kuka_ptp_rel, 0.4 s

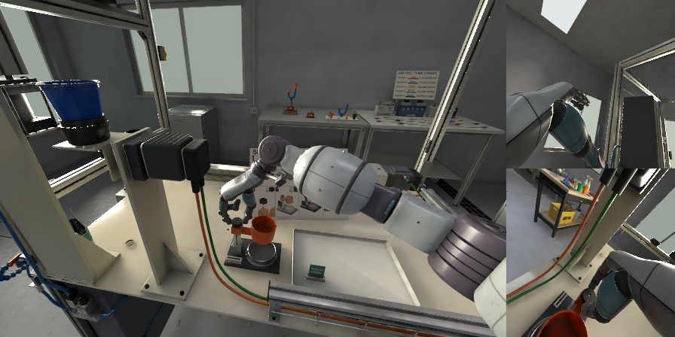R joints 104 17 -73 79 100 -71 -45, 734 158 153, -1 2 -100, -21 98 2, 16, tips 20 32 153, 23 81 154, 9 55 87. L joints 139 119 -40 135 -125 72 -98, 295 620 769, 93 27 -25, 0 -68 -73, 119, tips 21 14 152, 30 -130 154, 6 -130 154. Torso joints 428. Base. Head 10 27. Camera 230 16 600, 88 15 -45, 17 -98 0

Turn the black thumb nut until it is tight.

R: PTP_REL {A1 0.00, A2 -0.06, A3 -0.01, A4 -0.10, A5 0.01, A6 -0.01, A7 -0.04}
R: GRIP(18.1)
R: SET_thumb({thumb_x -13.4, thumb_y 0.4, thumb_z -0.1})
R: SET_index({index_x 13.1, index_y 0.0, index_z -0.1})
L: PTP_REL {A1 0.00, A2 0.01, A3 -0.10, A4 -0.02, A5 -0.06, A6 -0.06, A7 0.02}
